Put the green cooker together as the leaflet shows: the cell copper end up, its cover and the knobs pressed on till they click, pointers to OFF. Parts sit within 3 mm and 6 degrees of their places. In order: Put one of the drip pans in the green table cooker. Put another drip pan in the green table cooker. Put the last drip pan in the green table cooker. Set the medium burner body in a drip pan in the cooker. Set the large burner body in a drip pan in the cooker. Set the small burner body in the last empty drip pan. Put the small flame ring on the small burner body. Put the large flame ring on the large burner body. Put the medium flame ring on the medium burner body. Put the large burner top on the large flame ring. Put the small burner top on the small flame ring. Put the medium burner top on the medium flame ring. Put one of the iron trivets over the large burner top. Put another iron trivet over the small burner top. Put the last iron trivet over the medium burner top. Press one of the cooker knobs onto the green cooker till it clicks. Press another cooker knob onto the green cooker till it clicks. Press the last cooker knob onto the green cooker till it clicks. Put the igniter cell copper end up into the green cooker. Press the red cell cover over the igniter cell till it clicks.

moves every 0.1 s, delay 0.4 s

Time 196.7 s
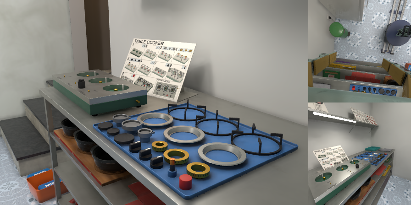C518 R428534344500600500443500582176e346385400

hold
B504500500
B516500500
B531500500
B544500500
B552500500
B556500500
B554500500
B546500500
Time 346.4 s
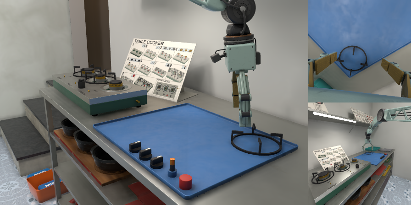C518 R577589473512599498516500599172e455475474

hold
hold
hold
hold
R501499501
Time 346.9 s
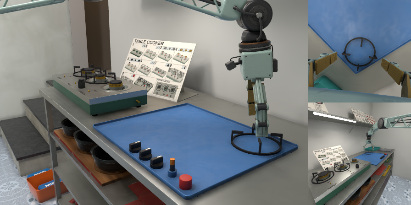C518 R584593468514599498518500598172e457483472

hold
hold
hold
R500507500
R500513500
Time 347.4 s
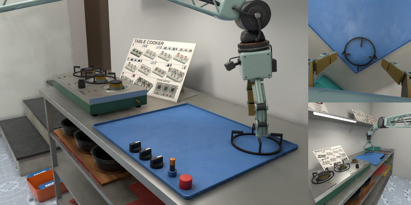C518 R584592468515599497518500598172e457483472

R500518499
R499516499
R500514500
R500512500
R500507500
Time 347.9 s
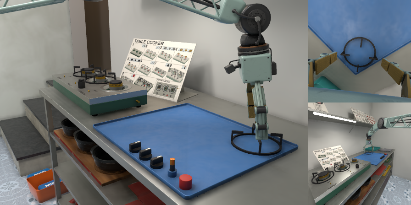C518 R584597468514599497518500598172e457485472

R500502500
hold
R500500500500500500475
hold
hold
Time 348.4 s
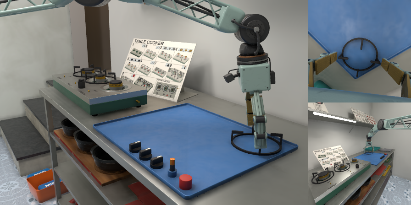C518 R584602468514599497518500598172e458488472

hold
hold
hold
hold
hold
R500490500
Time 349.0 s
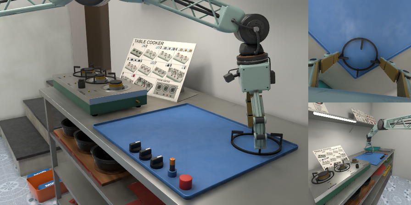C518 R584602468514599497518500598157e458488472

R499479501
R493467506
R485464513
R474468521500500501500
R467473527
R462480532
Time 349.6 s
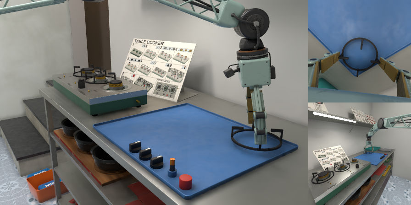C518 R584596468515599497518500598157e457484472

R459482534
R457485535
R457487535
R457489535
R457490536
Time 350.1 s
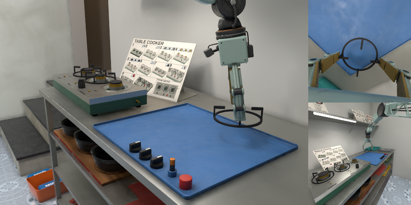C518 R568583481517599497518500598157e448454478

R457491536501501503500
R457491536
R457492535
R457492536500500503500
R458492536
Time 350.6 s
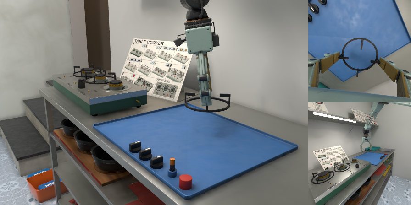C518 R545577499516599497518500598157e435430489

R458492536
R457492536
R457492536
R458493535
R458493536
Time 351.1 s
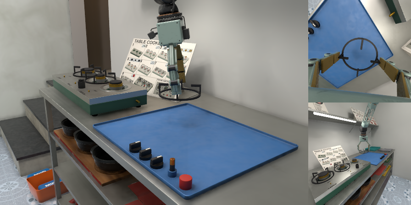C518 R523573518516599497519500598157e422415500

R458493536501501502500
R457493536
R457494536
R457495537
R457496536
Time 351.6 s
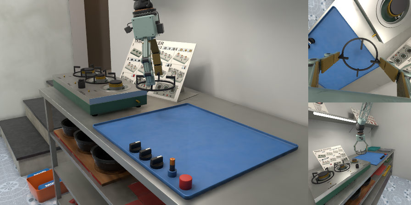C518 R498569538516599497520500598157e406402513

R457498536
R458501537
R458505536
R464513531
R472519524
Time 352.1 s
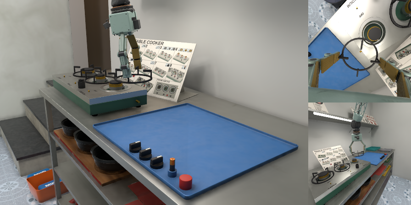C518 R477567555516599497520499598157e395395521

R484521514501500502500
R494518506
R500511501
hold
R500500500
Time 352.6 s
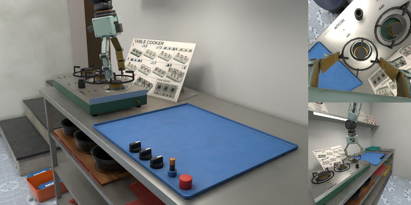C518 R458574571515599497520500598157e387395535

hold
hold
hold
R500505500
R500510499
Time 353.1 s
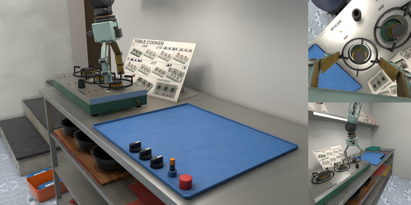C518 R458577571514599498520499598157e389397535

R500511499
R500508499
R500504500
hold
hold
hold
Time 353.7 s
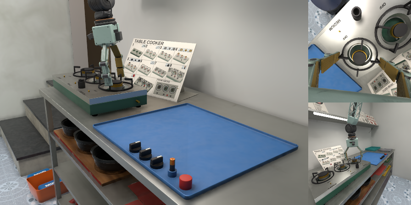C518 R458581571514599498520499598157e391399537

R500501500500500500515
hold
hold
hold
hold
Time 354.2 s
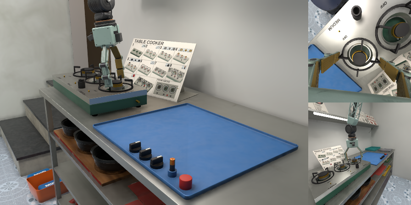C518 R458581571514599498520500598157e392399537

hold
hold
hold
R499500500
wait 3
R500490500
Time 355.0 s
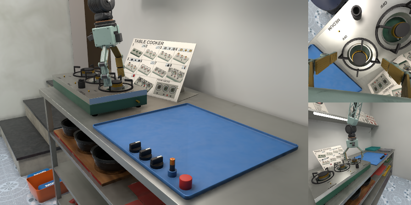C518 R458582571514599497520500598172e392399537

R501479499500500500460
R502467492500500500460
R504464484500498501460
R508473468500496502460
R512488455500493502460
R514503446500491502460
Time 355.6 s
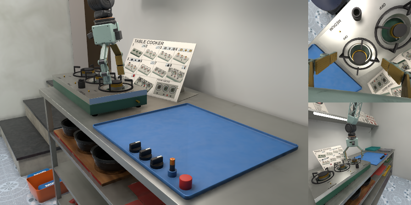C518 R458576570514599498520500598172e388395534

R514508445500490502460
R513509446499489502460
R514510446499488502460
R513509446499488502460
R514510446499487502460
